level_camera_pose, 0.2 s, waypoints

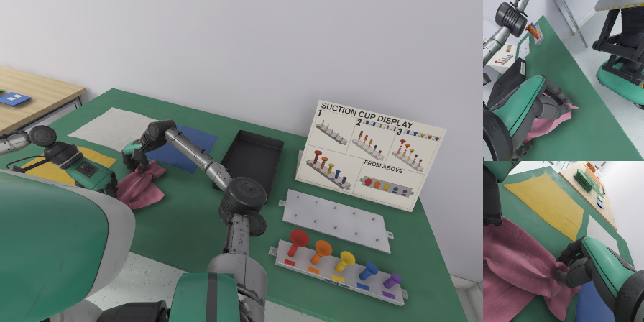R -295 603 584, -3 100 0, -96 -3 28, 21, tips 15 29 124, 21 65 126, 4 65 126, -13 66 121, -27 68 110. L -333 572 409, 0 100 1, -96 0 27, 0, tips 14 -39 125, 22 -52 126, 4 -52 126, -13 -47 122, -28 -49 109. Base. Camera 619, 8 67 74, 99 -11 0
R426651396497600500404497528021t500500500i500500500m500500500r500500500l500500500 L417643352500600501404500527000t500500500i500500500m500500500r500500500l500500500 B500500500

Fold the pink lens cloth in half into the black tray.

R426651396497600500404497528018t501504499i500501500r500501500l500501500 Lt503478492i498512495m500505498r500499500
